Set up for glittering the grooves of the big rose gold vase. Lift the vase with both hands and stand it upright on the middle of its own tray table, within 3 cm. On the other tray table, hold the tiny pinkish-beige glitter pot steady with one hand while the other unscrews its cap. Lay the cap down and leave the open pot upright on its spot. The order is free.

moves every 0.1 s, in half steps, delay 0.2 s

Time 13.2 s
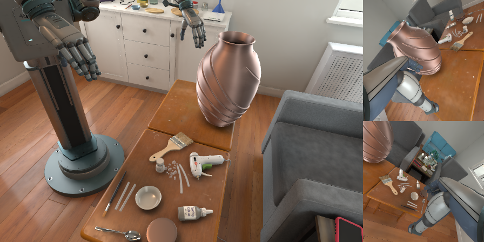C541 R436571380500600501590500455093t515490622i521603619m504605623r487605619l472601598e333507418 L516593497500600500438500579093t515510622i521397619m504395623r487394619l472398598e432510490

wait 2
Ri501500500r500493502l500498501
Ri502500500m501500500r500464501l501481507
Rm502500500r501442485l504457503
Rm502500500r503439464l509440482
Ri501500500r504462462l509452467
Rr503484472
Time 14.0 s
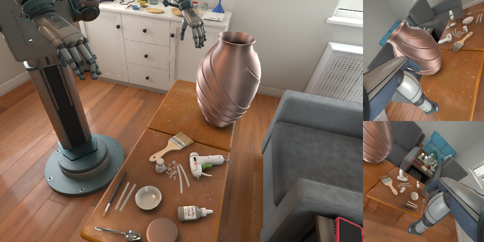C541 R436571380500600501590500456093t515490622i523603619m505605623r487570620l473581605e333507418 L516593497500600500438500579093t515510622i521397619m504395623r487394619l472398598e432510490

Rr501497490l502495487
Rr500499497l502499498
Rr500499498l501499498 Lm500501500
Li498500500m500515501r500508502l500502501
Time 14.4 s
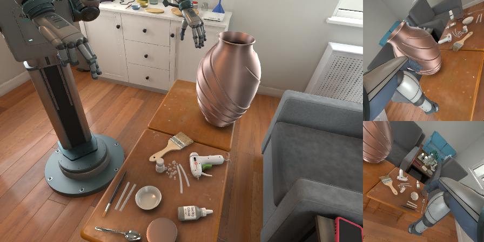C541 R436571380500600501590500455093t515490622i524603619m506605623r491532582l481534575e333507418 L516593497500600500438500579093t515510622i521397619m504395623r487394619l472398598e432510490

Li496500500m500539494r500536501l501519507
Rl501500498 Li495500500m501557477r501558485l504543503
Rr500500499 Lm502551466r503560464l508560482
Lm502529471r504538462l509548467
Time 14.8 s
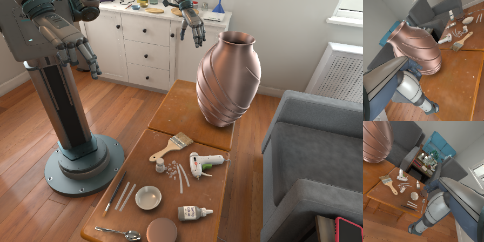C541 R436571380500600501590500456093t515490622i524603619m506605623r491531580l481533572e333507418 L516593497500600500438500579090t515510622i519397619m504412623r487407622l472404601e432510490

Rr500500499 Lr503516473l506525471
Lm501503493r501504488l503506487
Rr500500499 Lr500501495
R500504500 L500504500l501501498
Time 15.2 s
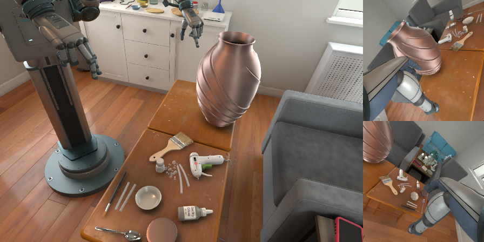C541 R436571380500600501590500456093t515490622i524603619m506605623r491531579l482533571e333507418 L516593497500600500438500579065t515510622i516397619m506462590r491467584l480466577e432510490

R500512500e500512500 L500512500r500501498e500512500
R500524500e500526500 L500524500l501501497e500526500
R500536500e500538500 L500536500r500500498e500538500
R500546500e500542500 L500544500e502542500
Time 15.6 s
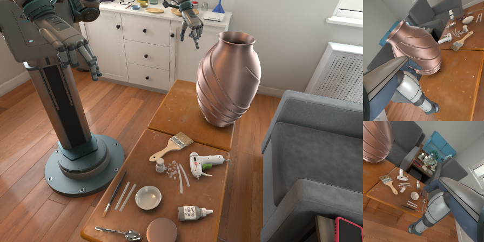C541 R436573380500600501590500456093t515490622i524603619m506605623r491531579l482533570e333508418 L516595497500600500438500579065t515510622i516397619m507464587r491469579l481468572e432511490

R500554500e502544500 L500554500e504544501
R500548500e502542500 L500550500e502542502
R500542500e500542500 L500544500e500542500
R500540500e500542500 L500540500e500542498
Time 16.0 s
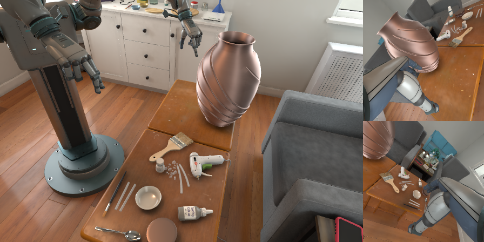C541 R436581380500600501590500455093t515490622i524603619m506605623r491531579l482533570e333516418 L516604497500600500438500579065t515510622i516397619m507464587r491468578l481468571e432520490

R500540500e500542500 L500540500e500542500
R500542500e500542500 L500540500e500542500
R500542500e500542500 L500542500e500542500
R500542500e500542500 L500540500e500542500
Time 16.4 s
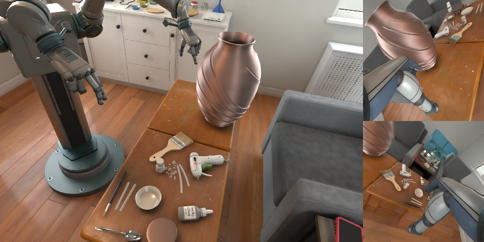C541 R436592380500600501590500455093t515490622i524603619m506605623r491531579l482533570e334526418 L516615497500600500438500579065t515510622i516397619m507464587r491468578l481468571e432529490

R500540500e500542500 L500540500e500542500
R500540500e500542500 L500540500e500540500
R500542500e500540500 L500542500e500540500
R500540500e500540500 L500540500e500540500
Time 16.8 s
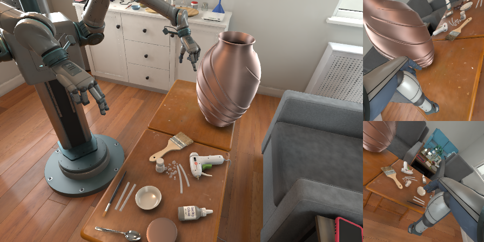C541 R436600380500600501590501456093t515490622i524603619m506605623r491531579l482533570e334535418 L516623497500600500438500579065t515510622i516397619m507464587r491468578l481468571e432539490

R500538500e500540500 L500540500e500540500
R500538500e500540500 L500538500e498540500
R500532500e498540500 L500530500e496538501
R500518500e498530500 L500518500e494528499
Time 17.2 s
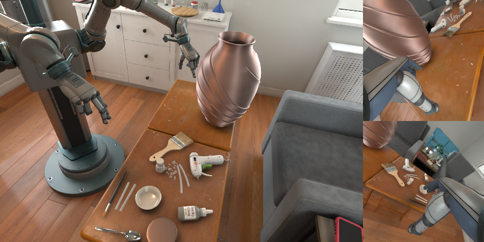C541 R436610380500600501590501455093t515490622i524603619m506605623r491531579l482533570e334544418 L516633497500600500438500579065t515510622i516397619m507464587r491468578l481468571e432547490

hold
R500500500
hold
hold
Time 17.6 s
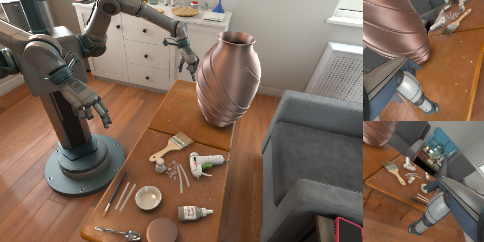C541 R436613380500600501590500455093t515490622i524603619m506605623r491531579l482533570e333550418 L516636497500600500438500579065t515510622i516397619m507464587r491468578l481468571e432553490

hold
R505504497502502498500t500507500i500494502m500493500 L495502487496498503500t500493500i499506502
R511508492505506495500t500512500i500490503m500488500 L488500470491496508500t500488500i499511503
R521516483510510490500t500512500m500488500 L476498442484492513500t500488500i499511503
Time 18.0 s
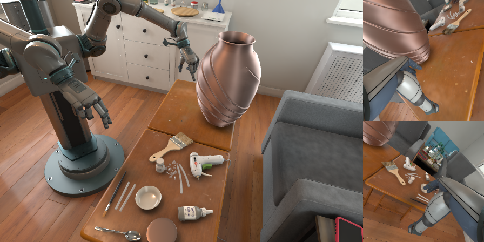C541 R436614380500600501589500455093t515490622i524603619m506605623r491531579l482533570e333550418 L516636496500600500438500579064t515510622i516397619m507464587r491468578l481468571e432553490

R530522477515514485500t500511500i500490502m500488500 L464498418477490519500t500489500i500511502
R532526475517516484500t500512500i500488501m500488500 L458498407472488522500t500488500i500512502
R532526475517516484500t500510500i500489501m500488500 L458500409472488522500t500490500i500510501
R534524477517516482500t500507500i500488500m500489500 L458498409472488522500t500492500i500510501
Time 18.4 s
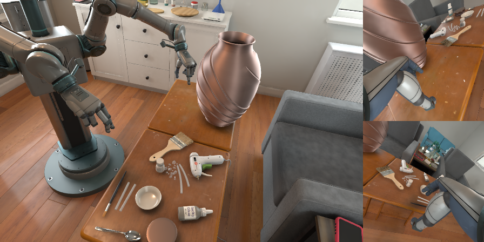C541 R441617377509599509585497448070t515505622i524591623m506589623r491531579l482533570e336553415 L509636482489598486433503574043t515495622i515411622m507464587r491468578l481468571e429553486

R534524477515516483500t500505500i500495500m500495500 L460498408472488522500t500494500i500505500e479500486
R534524477515516483500t500505500i500496500m500497500 L460500408472488522500i500503500e481500486
R534524477517516482500t500501500i500498500m500497500 L460500408474488522500t500495500i500499500e482502481
R534526477517516482500t501514497i499488499m500489497r500499497l501499498 L464504407474490522500t500501500i500499500e483506477
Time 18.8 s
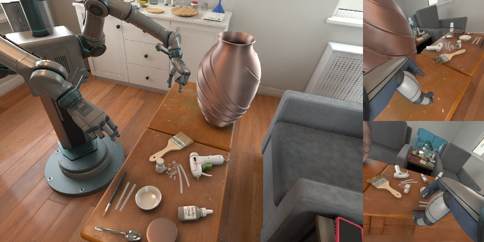C541 R449622372522595520578494437049t515515622i524578623m506578623r491531579l482533570e340558410 L500635461476590464426506567027t515485622i515422623m507464587r491468578l481468571e423553481

R532526477515516483500t500502500i500499500m500499500r500500499l500500501 L470506406475490519500t500499500i500500499
R534526477515516483500t500509498i500496499m500496499r500500499l501500500 L478508406477490519500t500499500i500499500
R534526477517516484500t499495501i500505500m500505501r500501501l500501501 L485510409479490517500t500497500i500501500
R534526477517516484500 L493514409479492517500t500496499i500505500
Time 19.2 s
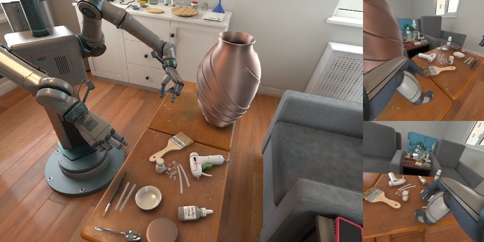C541 R457627367537589527569493428035t516522621i523573623m506572622r491531577l482532570e345565405 L492635440466577446420506559025t515483622i515422623m507464587r491468578l481468571e420555476

R534526477517516482500m500504501l500500501 L500518410482492514500t501481495i502522497m500501497r500501497l501500498e520520488
R535530480515516483500t500498500 L506520413484492512500t500499500i500501500m499500500r500501500l501500500e528516496
R536534484515516483500 L511520416486494511500t500504501i500496500m500500501r500500501e526524488
R537540492515514485500 L515522417488494511500i499490501r500500501
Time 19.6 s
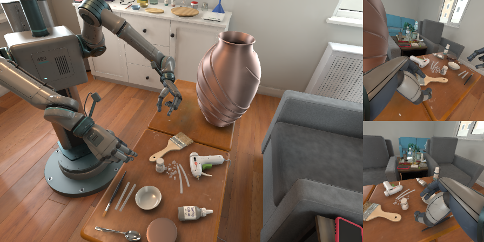C541 R465633362551579533559496419042t515519622i523576623m506576623r491532578l482532570e349573402 L490638419461564434416504554008t515472620i516434622m507464585r491469577l481468569e421559471

R536546497514512487500 L516522419488494509500
R531548504508510490500 L515522417488492509500
R525544511505506493500 L518522421488492509500t500501500
R521538512505504495500 L515520427489494508500
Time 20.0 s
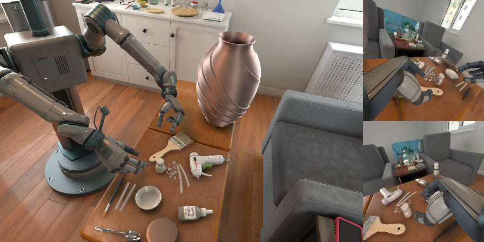C541 R473641361562570535550499414043t515519622i523576623m506576623r491532579l482532571e355583400 L493643400459554427413502550021t515480622i515424623m507464587r491469578l482468570e427566467

R519534510505504495500 L513518436491496506500
R512524508 L509512455493496504500
R507512505 L505506474
R503504504 L504502489498498500500
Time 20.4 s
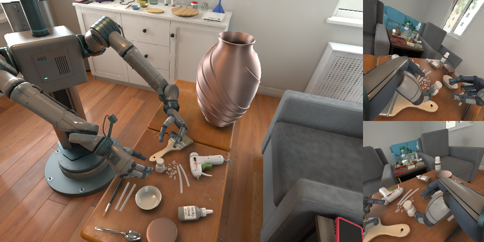C541 R478649363566566536548500412043t515519622i523576623m506576623r491532579l482532571e360590400 L496646386458546422412500547021t515480622i515424623m507464587r491469578l482468570e431576463

R500502502500502500500
hold
hold
R500498498
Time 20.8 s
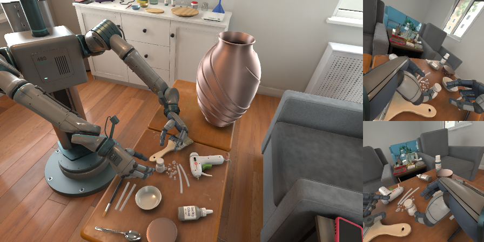C541 R479651364566566535547500412043t515519622i523576623m506576623r491532579l482532571e361591401 L497647383459544420411500546021t515480622i515424623m507464587r491469578l482468570e432578462

hold
R502502502 L500502498500502500500i500501500
R505508505 L498504492500506500500
R512516510 L496508480500514500500
R521526514 L493512465500524500500
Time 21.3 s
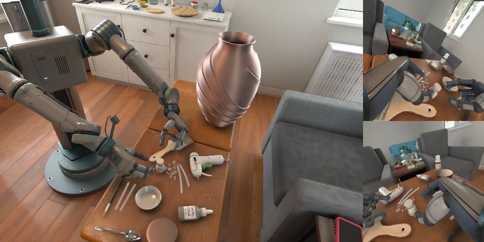C541 R479650363567566535547500411043t515519622i523576623m506576623r491532579l482532571e361591401 L496647382458544420411500546021t515480622i515424623m507464587r491469578l482468570e432578462

R526532519 L491516459500530500500
R528530517 L490518461500528500500
R523524514 L487516468500524500500
R519520510 L486512474500518500500
